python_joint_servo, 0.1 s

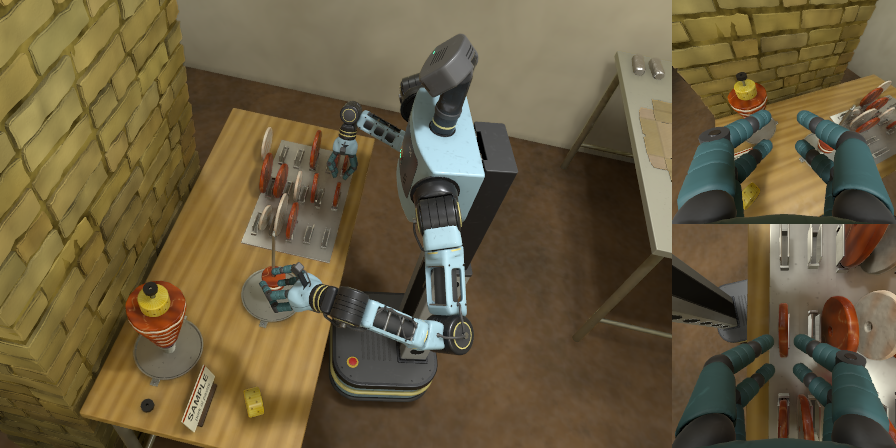R joints -28 -2 27 130 35 -108 -4, 255 -275 122, 6 39 -92, 98 -19 -2, 20, tips 19 -18 131, 19 18 131, -19 18 131, -19 -18 131. L joints -19 51 48 120 97 -72 60, 451 387 441, 72 -49 -48, -57 -82 0, 26, tips 19 21 131, 19 -21 131, -19 -21 131, -19 21 131. Torso joints 852. Base. Camera 421 1056 1531, -8 -61 -78, -99 0 10
right.servo_j([-0.488, -0.029, 0.476, 2.267, 0.614, -1.883, -0.077])
right.gripper.move(0.020)
right.move_thumb(0.019, -0.018, 0.131)
right.move_index(0.019, 0.018, 0.131)
right.move_middle(-0.019, 0.018, 0.131)
right.move_ring(-0.019, -0.018, 0.131)
left.servo_j([-0.339, 0.892, 0.845, 2.091, 1.694, -1.265, 1.044])
left.gripper.move(0.026)
left.move_thumb(0.019, 0.021, 0.131)
left.move_index(0.019, -0.021, 0.131)
left.move_middle(-0.019, -0.021, 0.131)
left.move_ring(-0.019, 0.021, 0.131)
torso.move(0.852)
base.move(0.000, 0.000, 0.000)

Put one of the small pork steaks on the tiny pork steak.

right.servo_j([-0.500, 0.014, 0.522, 2.202, 0.759, -1.851, -0.096])
right.gripper.move(0.019)
right.move_thumb(0.019, -0.017, 0.131)
right.move_index(0.019, 0.017, 0.131)
left.servo_j([-0.338, 0.893, 0.845, 2.091, 1.693, -1.265, 1.045])
